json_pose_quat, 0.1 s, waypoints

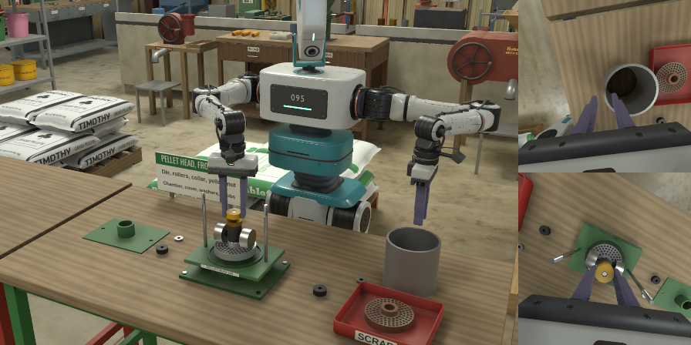R 560 12 192, 0 0 -100, 33 -94 0, 40. L 307 461 174, 0 0 -100, 100 6 0, 34. Base. Camera 1768 793 879, -80 -47 -37, -50 87 -1
{"right": {"position": [0.560, 0.012, 0.192], "rotation": [0.002, 0.986, 0.168, 0.002], "gripper": 0.040}, "left": {"position": [0.307, 0.461, 0.174], "rotation": [0.000, -0.686, -0.728, 0.001], "gripper": 0.034}, "base": [0.000, 0.000, 0.000]}

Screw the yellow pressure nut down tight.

{"right": {"position": [0.561, 0.013, 0.192], "rotation": [0.002, 0.998, 0.064, 0.002], "gripper": 0.000}, "left": {"rotation": [-0.002, -0.686, -0.728, 0.000]}}
